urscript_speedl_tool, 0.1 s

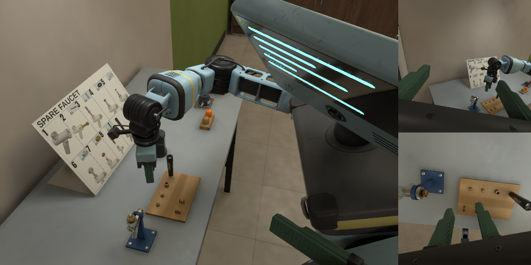R -131 620 603, -1 100 0, -9 0 100, 35. L 44 257 141, -71 7 70, 70 14 70, 110. Base. Camera 795, 0 62 79, 100 -1 0

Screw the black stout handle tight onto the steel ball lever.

speedl(in_tool([-0.129, 0.176, 0.046, 0.01, 0.02, -1.69]), a=5) # right
rq_move(173) # right
speedl(in_tool([0.000, 0.000, 0.000, 0.00, 0.00, 0.00]), a=5) # left
rq_move(0) # left
set_base([0.000, 0.000, 0.00])
